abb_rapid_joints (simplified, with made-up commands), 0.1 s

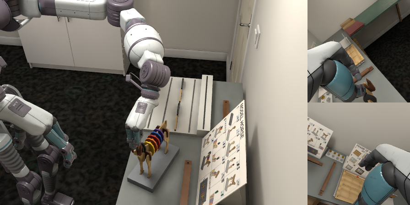R joints 79 78 -41 110 78 -86 28, 600 -479 532, 0 0 -100, 100 0 0, 119, tips 21 -14 152, 30 130 154, 6 130 155. L joints 94 19 -93 76 117 -51 -46, 711 -158 262, -2 -12 -99, 3 99 -12, 4, tips 22 -41 153, 24 -75 155, 9 -55 87. Torso joints 560. Base. Camera 1032 -919 1152, -24 72 -65, 95 30 -2
T_ROB_R: MoveAbsJ [79.0,77.7,-41.3,109.9,77.8,-86.2,27.7], v10, fine, tool0;
T_ROB_R: g_MoveTo 119.0;
T_ROB_R: Set_thumb [21.3,-13.6,151.9];
T_ROB_R: Set_index [29.9,129.6,153.6];
T_ROB_R: Set_middle [5.8,130.3,154.5];
T_ROB_L: MoveAbsJ [93.8,19.1,-92.6,76.4,116.9,-50.9,-46.0], v10, fine, tool0;
T_ROB_L: g_MoveTo 4.1;
T_ROB_L: Set_thumb [21.7,-40.7,153.3];
T_ROB_L: Set_index [24.1,-75.3,154.6];
T_ROB_L: Set_middle [8.9,-55.1,87.0];
Set_torso [559.8];
Set_base [0.0,0.0,0.0];

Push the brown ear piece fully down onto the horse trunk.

T_ROB_R: MoveAbsJ [79.0,77.7,-41.3,109.9,77.8,-86.2,27.8], v10, fine, tool0;
T_ROB_R: Set_thumb [21.2,-13.5,151.9];
T_ROB_R: Set_index [30.0,129.5,153.6];
T_ROB_L: MoveAbsJ [94.1,19.9,-92.0,77.0,117.1,-51.6,-46.0], v80, fine, tool0;
T_ROB_L: g_MoveTo 3.6;
T_ROB_L: Set_thumb [21.8,-40.9,153.3];
T_ROB_L: Set_index [24.2,-75.0,154.7];
T_ROB_L: Set_middle [8.9,-54.8,90.0];
Set_base [0.0,0.1,0.0];
